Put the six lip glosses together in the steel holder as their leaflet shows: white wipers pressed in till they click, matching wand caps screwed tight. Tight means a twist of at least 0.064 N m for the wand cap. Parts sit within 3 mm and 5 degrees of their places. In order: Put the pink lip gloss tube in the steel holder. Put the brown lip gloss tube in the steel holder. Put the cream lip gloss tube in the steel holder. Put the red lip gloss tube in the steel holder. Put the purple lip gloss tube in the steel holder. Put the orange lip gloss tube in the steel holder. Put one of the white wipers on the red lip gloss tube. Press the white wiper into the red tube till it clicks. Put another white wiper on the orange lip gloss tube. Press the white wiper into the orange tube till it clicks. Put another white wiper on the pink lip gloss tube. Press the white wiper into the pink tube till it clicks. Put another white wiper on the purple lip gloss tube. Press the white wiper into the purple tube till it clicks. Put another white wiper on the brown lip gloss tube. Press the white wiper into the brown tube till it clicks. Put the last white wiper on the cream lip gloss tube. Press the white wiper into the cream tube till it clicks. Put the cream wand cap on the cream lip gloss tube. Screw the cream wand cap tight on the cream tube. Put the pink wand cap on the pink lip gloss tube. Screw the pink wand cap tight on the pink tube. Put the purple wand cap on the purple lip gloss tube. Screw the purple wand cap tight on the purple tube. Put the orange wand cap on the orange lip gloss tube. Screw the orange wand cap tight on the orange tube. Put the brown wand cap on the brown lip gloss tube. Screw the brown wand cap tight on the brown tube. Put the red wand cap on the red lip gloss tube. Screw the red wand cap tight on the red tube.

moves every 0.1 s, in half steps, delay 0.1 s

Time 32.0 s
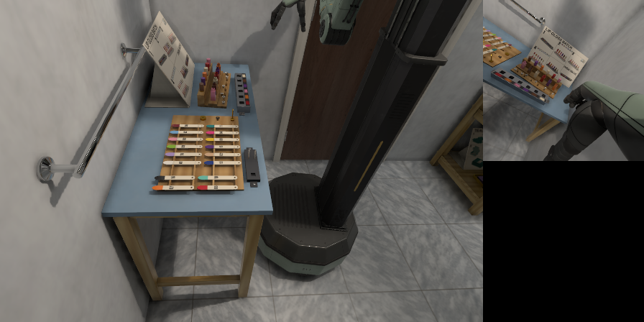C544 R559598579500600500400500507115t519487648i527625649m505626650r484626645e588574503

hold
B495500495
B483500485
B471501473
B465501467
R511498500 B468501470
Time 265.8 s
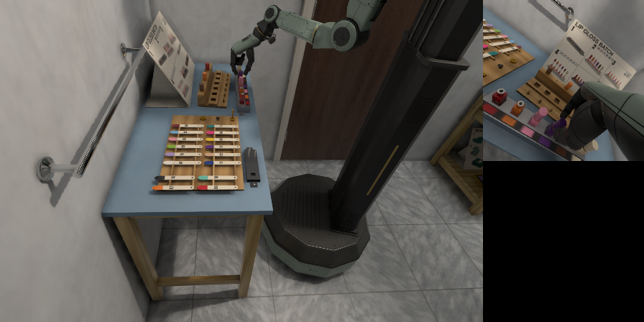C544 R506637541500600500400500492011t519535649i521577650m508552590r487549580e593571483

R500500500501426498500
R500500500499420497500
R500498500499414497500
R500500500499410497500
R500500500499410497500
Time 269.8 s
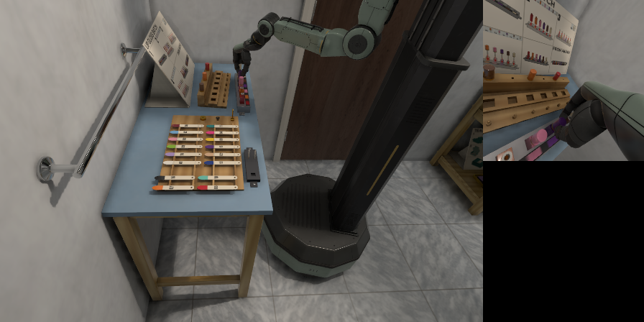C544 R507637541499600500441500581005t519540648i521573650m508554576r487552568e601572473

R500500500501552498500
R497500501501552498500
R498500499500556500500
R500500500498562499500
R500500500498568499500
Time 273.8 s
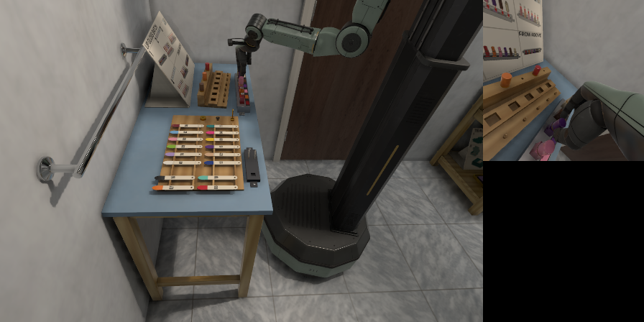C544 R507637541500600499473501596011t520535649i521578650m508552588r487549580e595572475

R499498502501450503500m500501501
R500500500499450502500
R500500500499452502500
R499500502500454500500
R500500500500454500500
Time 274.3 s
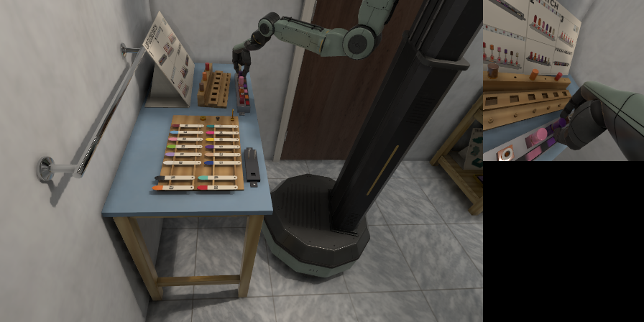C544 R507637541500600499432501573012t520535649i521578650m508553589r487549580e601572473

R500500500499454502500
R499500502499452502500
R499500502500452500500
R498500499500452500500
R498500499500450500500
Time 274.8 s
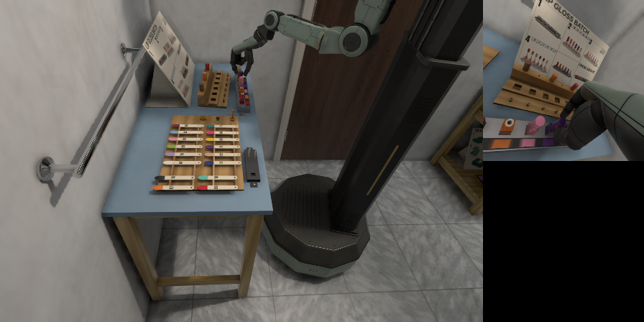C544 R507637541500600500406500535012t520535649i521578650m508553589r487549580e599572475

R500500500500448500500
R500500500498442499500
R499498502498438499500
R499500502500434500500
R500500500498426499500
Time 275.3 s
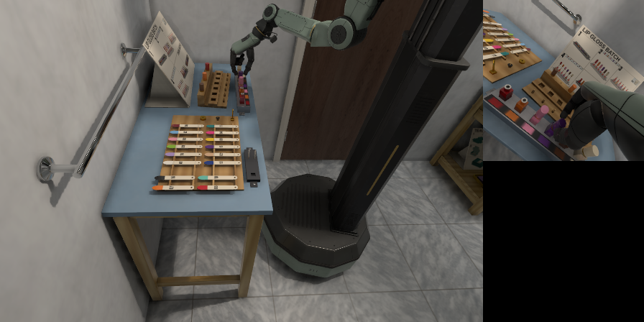C544 R507637541500600500402500481012t520535649i521578650m508553589r487549580e591570485

R500500500498420499500
R500500500499416497500
R500500500499412497500
R500498500499410497500
R501498498499410497500
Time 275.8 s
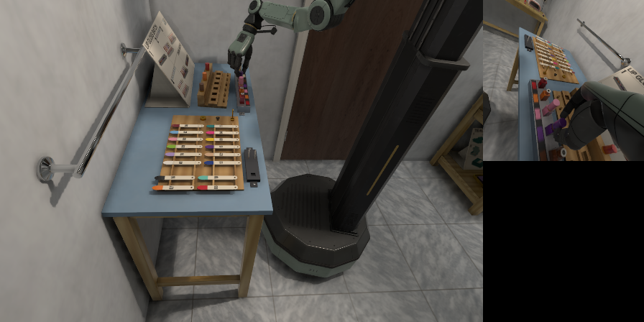C544 R507637541499600500446500416012t520535649i521578650m508553589r487549580e576562504

R501498498501410498500
R499498497501410498500
R501498498502410496500
R500498500502438496500
R500498500502474496500
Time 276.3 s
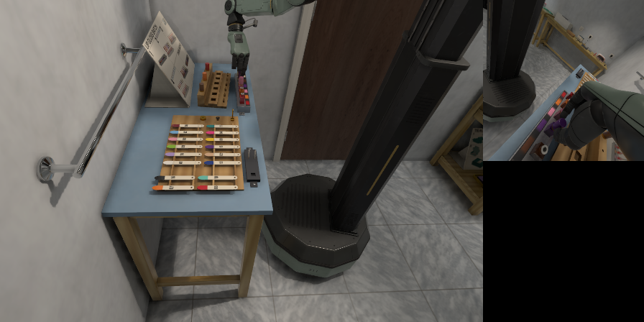C544 R506637540499600500526500404012t520535649i521578650m508553589r487549580e554547516

hold
hold
R501500498501502498500
R498502499500506500500t500504500i500496500
R500502500500506500500
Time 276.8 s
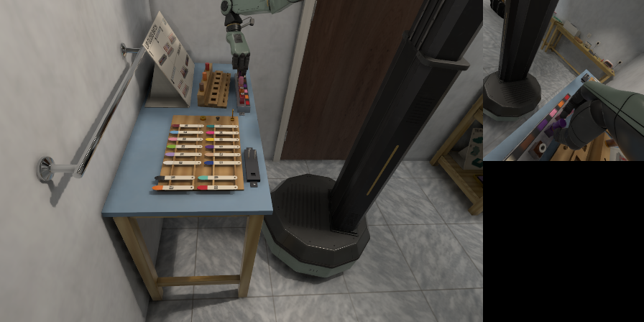C544 R507637540501600500531500405011t520535649i521578650m508553589r487549580e551545517

R502502501500512500500t500504500i500495500
R500502500500542500500t500501500i500499500
R500500500500574500500t500505499i500495499m500500499r500500499
R502500501500588500500t501510497i501491497m500500496r500500496
R502500501499590502500t502512496i502488496
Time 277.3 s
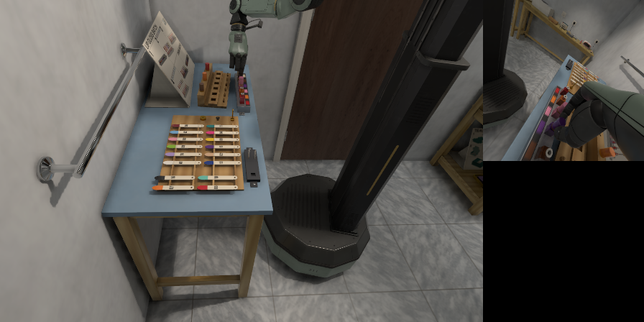C544 R506637541501600500490501401006t519539649i521574650m508553589r487549579e559551515

R502500501499592502500m500500496r500500496
R500502500499592502500t502512497i502488497m500500496r500500497
R500502500501590503500i502489497m500500496r500500497
R502500501501586503500m500500496r500500497
R503500499502584501500m500500496r500501497
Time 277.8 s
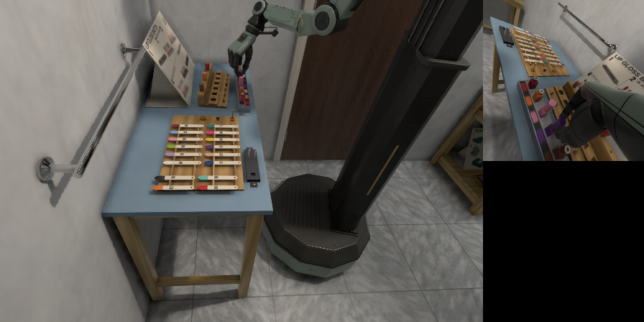C544 R506637541501600499418500443004t519539648i522573650m508553582r487549573e580565499

R503500499502578501500
R500500500501570503500m500500497r500501497
R500500500501566503500m500501497r500501497
R500500500502560501500
R500500500502554501500
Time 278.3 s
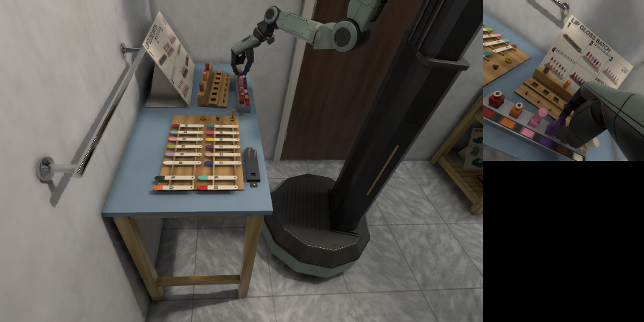C544 R507638541500600499400500509005t519540648i522573650m508554577r487550569e594571482

R501500498502550501500t503512497m500500499r500501499
R501500498502550501500
R500500500502548501500
R501500498501548498500
R501500498501548498500
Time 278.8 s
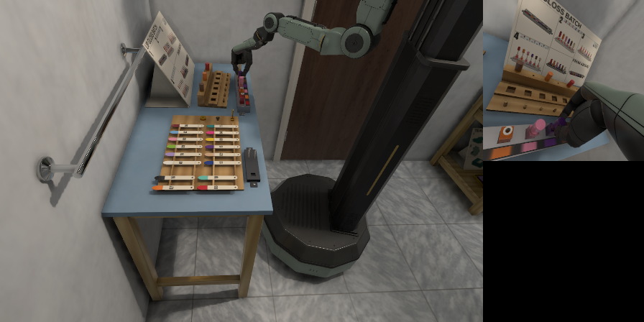C544 R507638541500600499416500555005t519540648i522573650m508554576r487551567e600572474

R500500500502546501500
R500500500502546501500
R501500498501548498500
R500500500501550498500
R500500500500552500500
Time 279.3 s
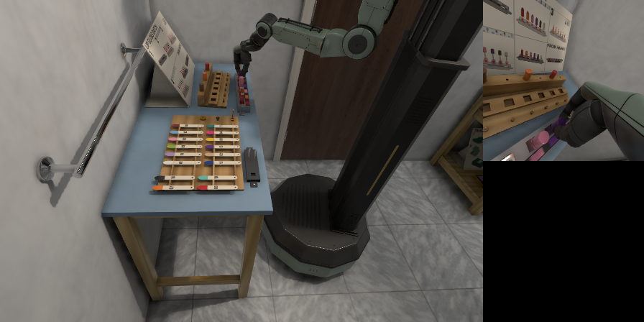C544 R507638541499600499449500586005t520540648i522573650m508554576r487551567e600572473

R500500500500552500500
R500500500501556498500
R500500500501562498500
R498500499498568499500
R498500499498572499500
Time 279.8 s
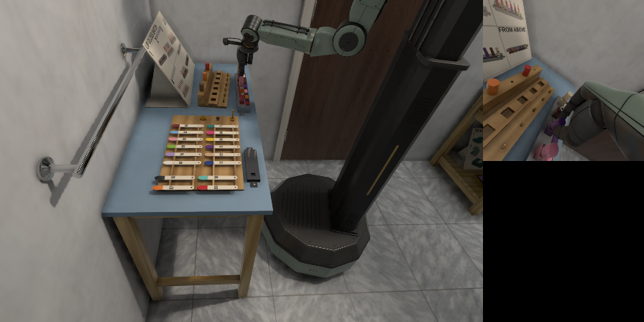C544 R507638541499600500503500600005t520540648i522573650m508554576r487551567e592571476

R498500499499578497500
R498500499499582497500
R498500499499584497500
R500500500496586498500
R500500500496588498500
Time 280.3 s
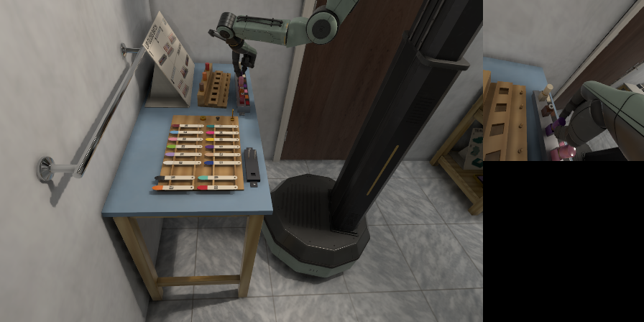C544 R507638541498600502572500570005t520540648i522573650m508554576r487551567e570566484

R498500499496588498500
R498500499496586498500
R500500500496586498500
R500500500496582498500t504512496
R501498498496554498500
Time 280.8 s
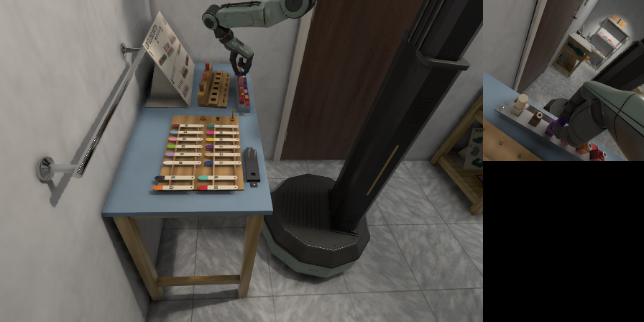C544 R507638541500600502600500494005t520540648i522573650m508554576r487551567e549552498

R503498499496520500500
hold
hold
hold
hold
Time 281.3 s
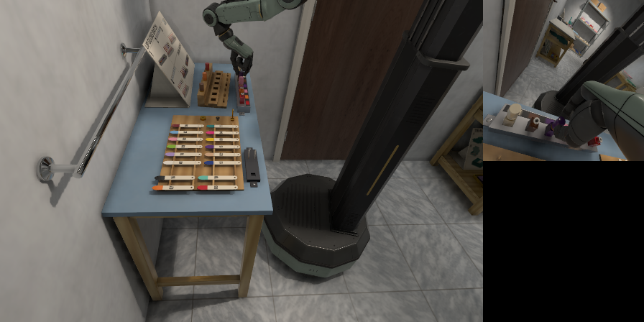C544 R507638540500600501598500478005t521540648i522573650m508554576r487551567e545547504

R499500502500498500500t501511497i501490497
R500500500500496500500t500505499i500495499
R501500498500496500500t500499500i501500500
R500500500500490500500i500501500
R500500500500460500500t500499500
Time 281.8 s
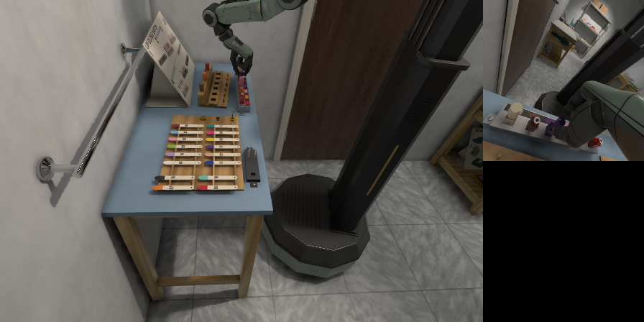C544 R507638540500600500598500481007t521538648i522574650m508554576r487551567e545547503

R500500500500428500500i499501500
R501500498502416501500t500498500i500501500
R501500498502414501500i500502500
R503500499502412501500
R502502501502412501500t500499500m500499503r500499503
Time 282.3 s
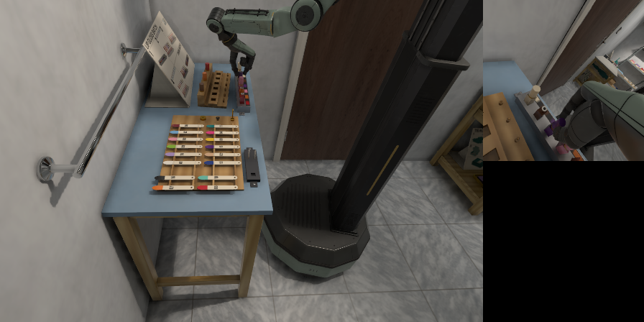C544 R507637540500600499587501549010t521536648i521576650m508554576r487551567e557559491

R499502502502414501500t499499500m500497505r500499506
R499500502502414501500m500499508r500497508
R500500500504414502500i499501500m500500505r500498508
R501500498503420503500t499499500m500500503
R502500501501426503500m500500503r500500503
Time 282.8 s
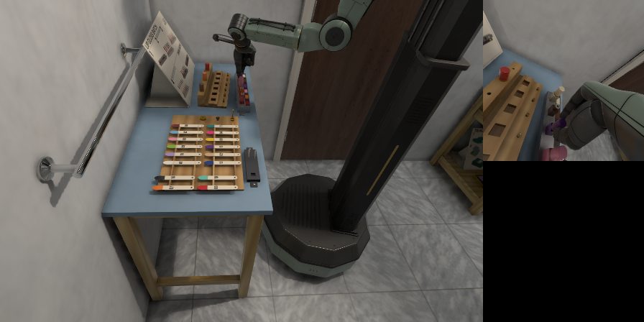C544 R507638541500600500524500597011t520535648i521578650m508552583r487548577e581569480

R499500502501430503500r500500502
R499500502501434503500m500500503
R500500500501442503500m500500503
R500498500501448503500
R500498500501450503500m500501502
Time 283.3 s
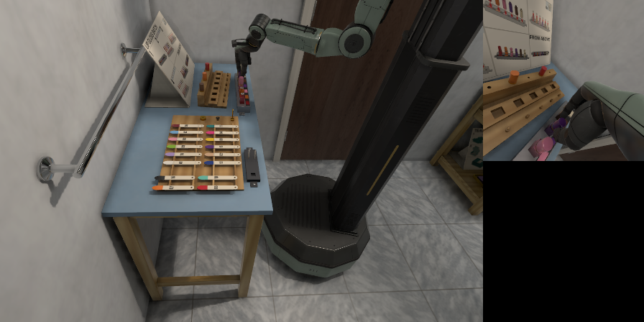C544 R507638541500600499463501593011t520535648i520578650m508551587r487548580e597572474

R500502500500452500500m500501502
R499500502500452500500
R500500500499454502500
R500500500499454502500
R500500500499454502500
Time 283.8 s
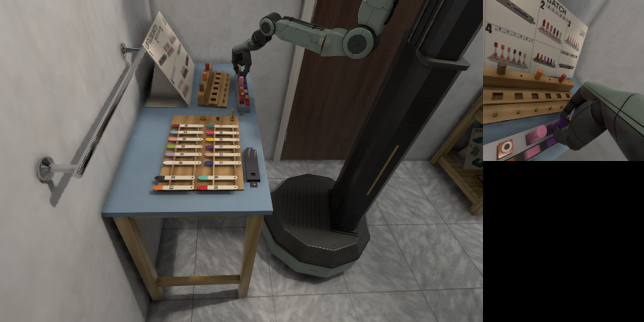C544 R507638541500600499425501566012t520535648i520578650m508552590r487548580e601572473

R499498502499454502500
R499500502500454500500
R500500500500452500500
R500500500500450500500
R500500500500448500500
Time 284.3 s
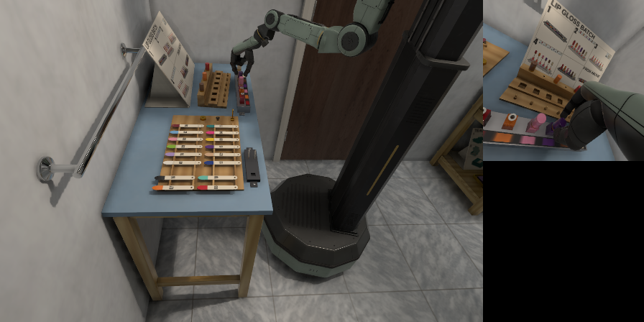C544 R507638541500600500403500526012t520535648i520578650m508552590r487548580e598572476

R500500500500442500500
R499500502498438499500
R497500501498434499500
R500500500498426499500
R500500500499420497500
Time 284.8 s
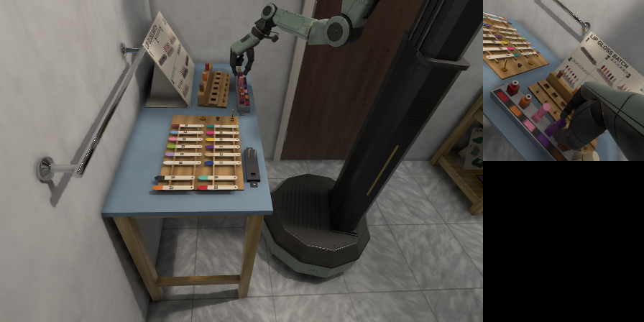C544 R506638541499600500406499467012t520535648i520578650m508552590r487548580e589570488

R500498500499416497500
R500498500499412497500
R501500498499410497500
R499500497499410497500
R501498498501410498500
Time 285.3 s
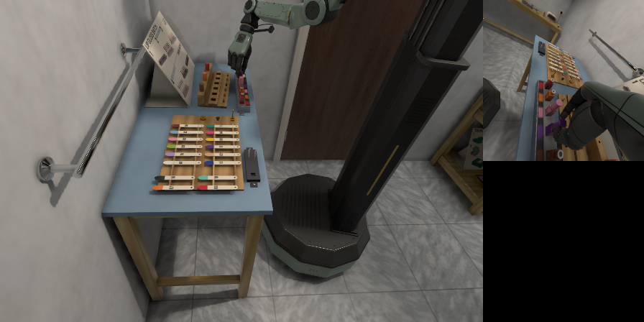C544 R507638541499600500461500408012t520535648i520578650m508552590r487548580e571560507

R501498498501410498500
R501498498502410496500
R500496500502436496500
R501498498500474496500
R503500499
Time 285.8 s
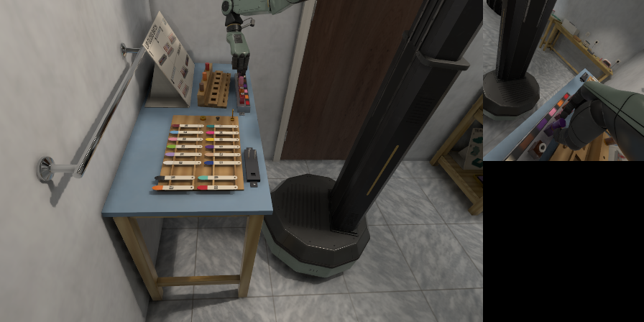C544 R506637540500600500531500405012t520535648i520578650m508552590r487548580e552545517

hold
Ri500498500
R500500500502502501500t500503500i501495500
R498502499502504501500t500504500i501494500
R500502500500506500500i501494500
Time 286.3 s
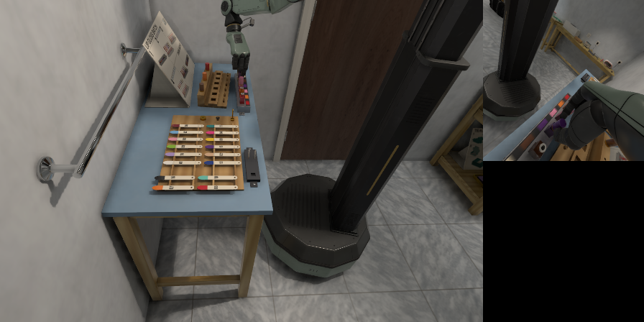C544 R507637540500600500531500405009t520536648i521575651m508552590r487548580e551545517

R499500502500506500500t500501500i501494500
R502502501500532500500t500503499i501495498m499500499
R500502500500568500500t500510497i501490496m500500496r500500497
R502502501500588500500t502517495i502486494r500500496
R502500501500594500500t502516496m500500496
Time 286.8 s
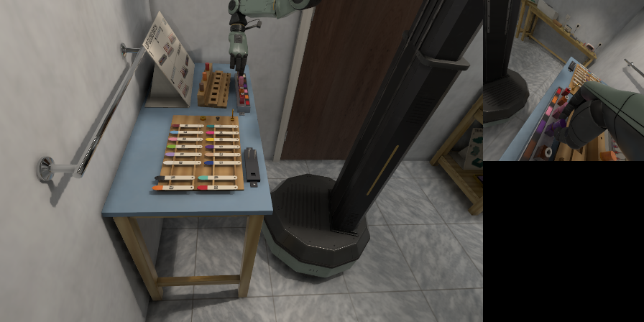C544 R506638541501600500495500400006t519537648i521571650m508553587r487548578e558550515

R502500501499594502500t503515496m500500496r500500496
R500500500501592503500m500500496
R500502500501592503500i502486496m500500496r500500497
R500500500499588502500m500500496r500501497
R502500501499584502500
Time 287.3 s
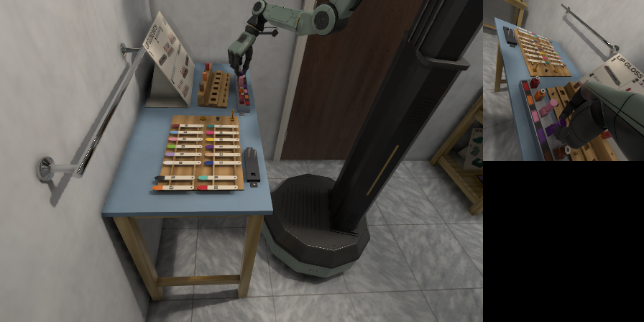C544 R506638541501600499419501441005t519538648i521571650m508553581r487548573e579565500

R501500503502578501500m500500497r500501497
R500500500502570501500m500500497r500501497
R500500500502568501500
R502500501502562501500t503515496m500501498r500501498
R503500499504556502500
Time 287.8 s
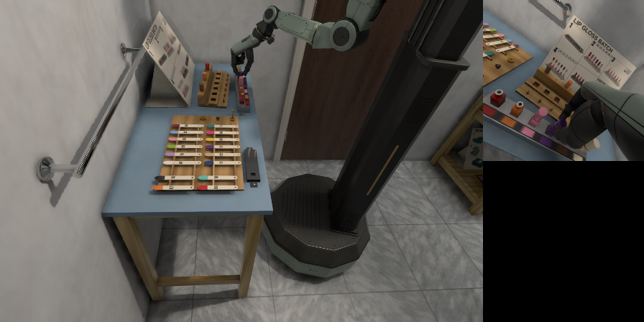C544 R507638541501600498400501507005t519538648i521571650m508553577r487550568e593571483

R501500498504552502500
R500500500502550501500
R500500500500548500500
R500500500502546501500
R503500499502546501500
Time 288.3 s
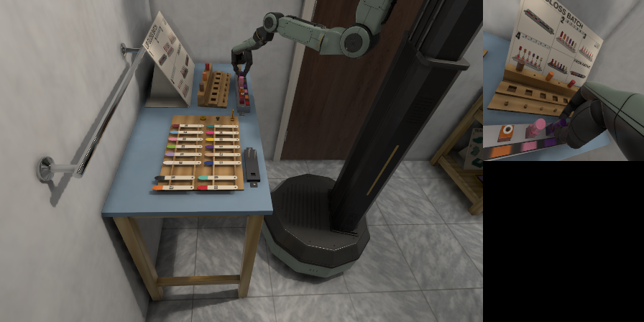C544 R507638541500600499415500553005t519538648i521571650m508554576r487551567e599572474

R501500498500546500500
R501500498500546500500
R500500500501548498500
R500500500501550498500
R500500500500550500500
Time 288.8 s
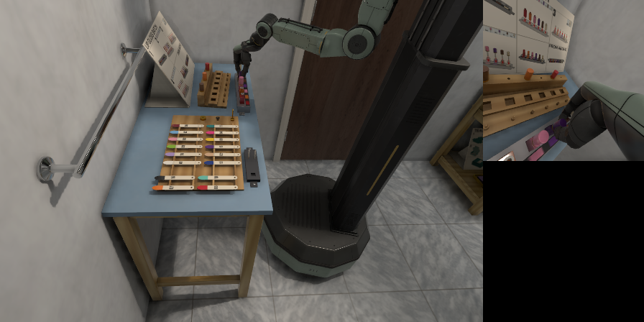C544 R507638541500600500447500585005t519538648i521571650m508554576r487551567e600572473

R500500500500550500500
R500500500500554500500
R501500498500560500500
R498500499499564497500
R498500499499572497500
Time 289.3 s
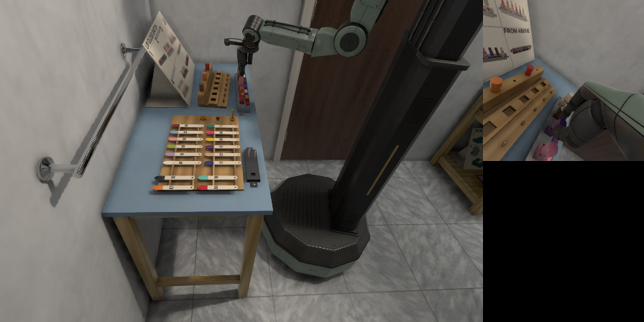C544 R507638541499600500498500600005t519538648i521571650m508554576r487551567e593571476

R498500499498578499500
R499500497498580499500
R501500498498584499500
R500500500496588498500t504514496i502486495r500501500
R498500499496588498500
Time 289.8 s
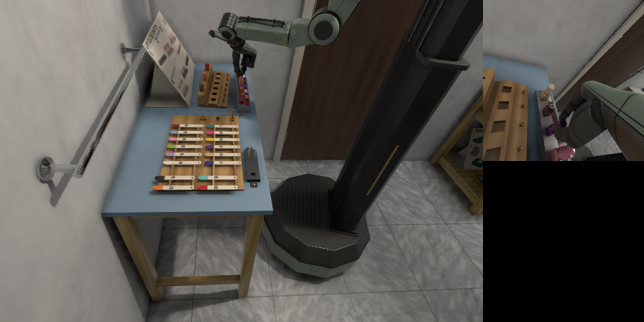C544 R507638541498600501569500573005t518538648i521571650m508554576r487551567e572566483

R499500497496586498500
R501500498496576498500t507515496
R501500498496564498500t508513497i502489497
R501498498498550499500t509514496i502488496
R499498497498538499500t510515496
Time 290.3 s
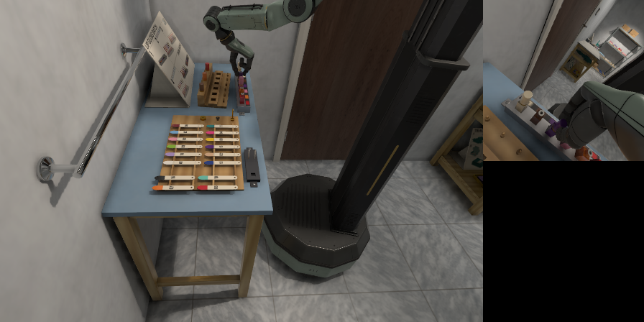C544 R507638541500600502599500510005t517538648i522571650m508554576r487552567e551554496

R501500498498526499500
hold
Rt502512497i500490497
Rt501513496i501489496
hold
R499500497497502501500t501506498i501495498
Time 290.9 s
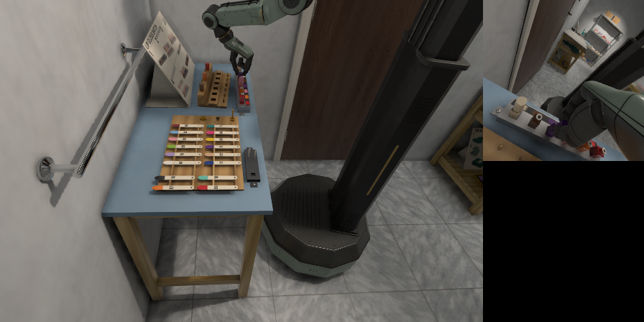C544 R507638541500600501600500495003t522539648i521570650m508554576r487552567e547550500

R499500497499504502500t501500500i501500500
R501500498500504500500t500499500i500501500
R501498498500504500500t500499500
R498496499i499501500
R498496499t500499500i500501500
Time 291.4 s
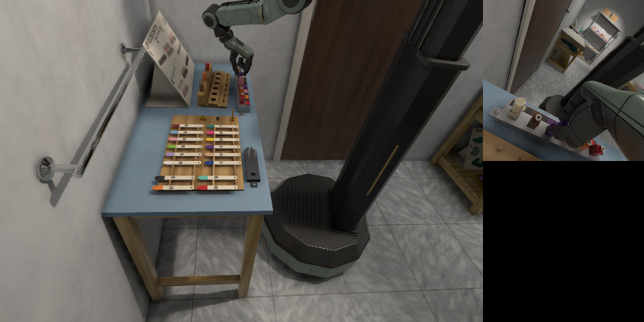C544 R507638541500600501600500492007t523537648i522572650m508554576r487552567e547549501

R498488499500490500500t499495500i499506500m500500501r500499501
R498476499500472500500t498493500i499508500m500499506r500498506
R487472499500454500500t498495500m500499505
R473476497500440500500t498499500i499503500m500499508r500499507
R454484496500432500500t498502500m500501505r500499506
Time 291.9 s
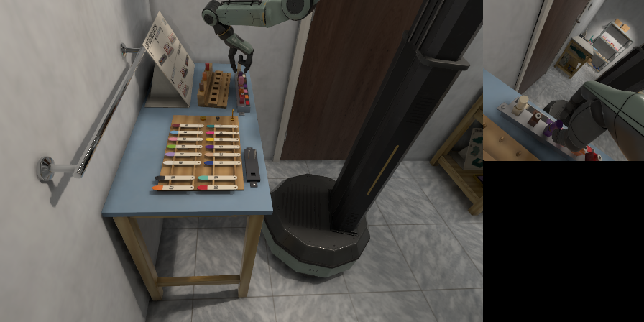C544 R506633540500600500599500512016t521531648i521580650m508553580r487550572e550553496

R438496493502430501500m500501505r500499506
R429504494502430501500t499501500m500500503
R427506493502432501500m499500503
R425504493502430501500
R427502493502430501500m500500502
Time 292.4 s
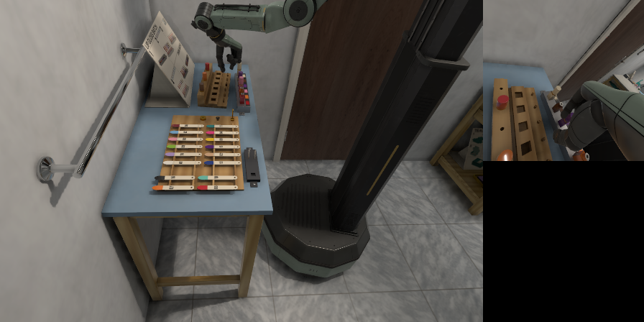C544 R489632539500600500572500570015t519533648i520580650m508553587r487548579e550555488

R427504493501430503500
R426504495501430503500
R437504495501440503500m500500501
R454502496501454503500
R473502497500472504500
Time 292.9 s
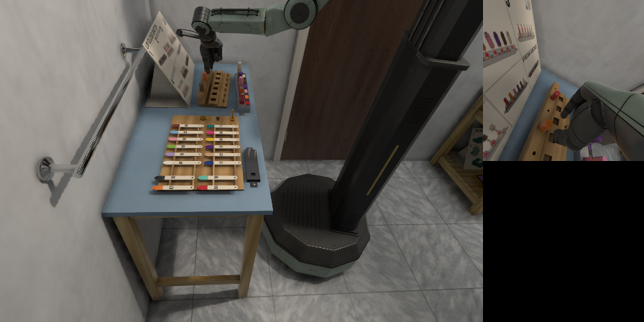C544 R470633537501600500515500599015t519533648i520580650m508553589r487548580e550556485

R487502499
R497500501499498502500
hold
hold
R500510500
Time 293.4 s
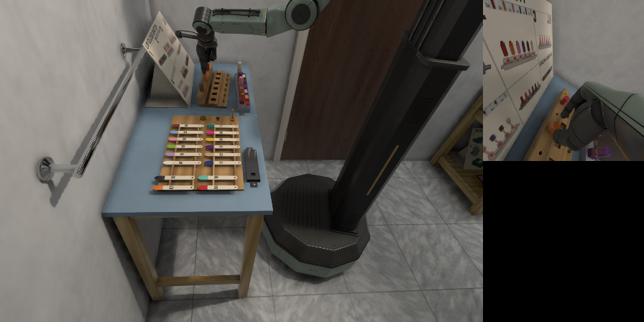C544 R466633537500600500502500600015t519533648i520580650m508553590r487548580e551556485

R500524500
R498528499
R500524500
R500514500
R500506500
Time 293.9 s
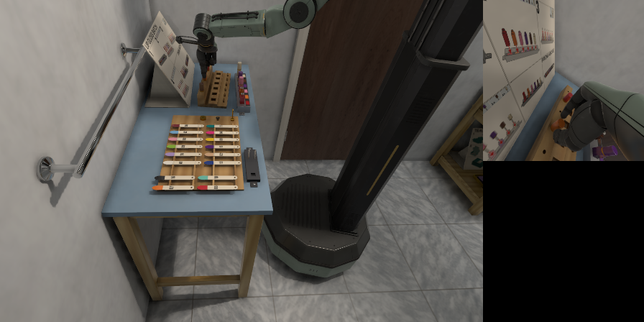C544 R466639537500600500502500600015t519533648i520580650m508553590r487548580e549555485

hold
hold
Rt500501500i500498500
R500502500t500504500i500496500
R500502500500498500500i500496500
Rt500504500i501495500
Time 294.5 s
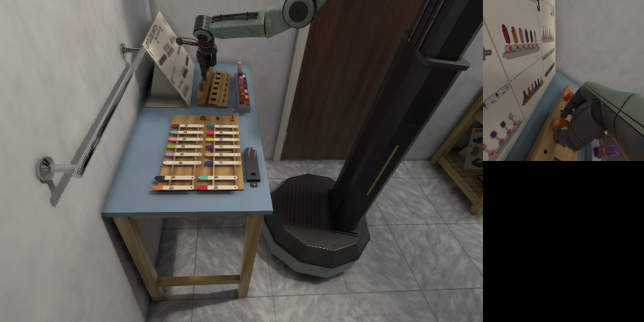C544 R466640537499600500503500600013t519534648i520579650m508553590r487548580e549555485

Rt500504500i501495500
R500498500i501495500
R500488500500486500500t500499500i500499500
R500474500500468500500t500504499i500495499m500500499r500500499
R502464501500454500500t501510497i501491497m500499496r500500496
